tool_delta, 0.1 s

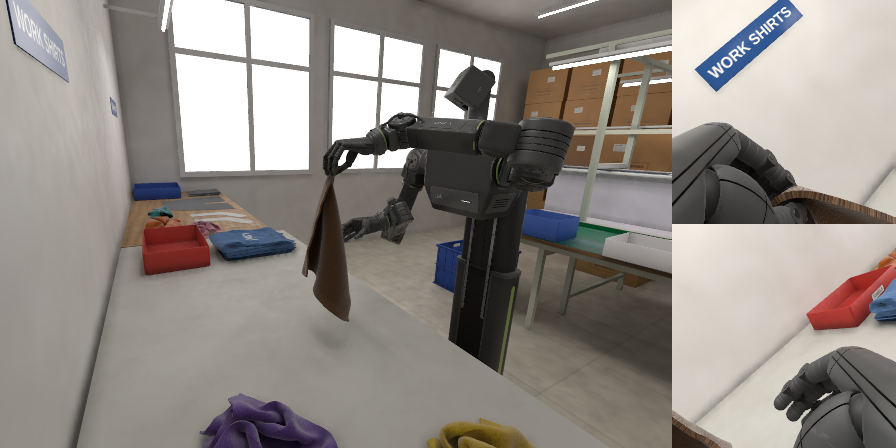R 49 275 974, -51 34 -79, -84 0 54, 40, tips 12 13 105, 18 65 105, 3 65 105, -10 66 102, -23 68 92. L -8 71 801, -49 86 -10, 85 50 18, 1, tips 15 -36 103, 18 -49 105, 4 -49 105, -10 -43 102, -23 -45 92. Base. Camera 514, 1 24 97, 100 -3 0

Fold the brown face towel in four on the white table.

R515505522498500501501t500500500i500501500m500500500r500500500l500500500 L500500500500500500499t500485493i499511495m500506497r500500500l500500500 B500500500
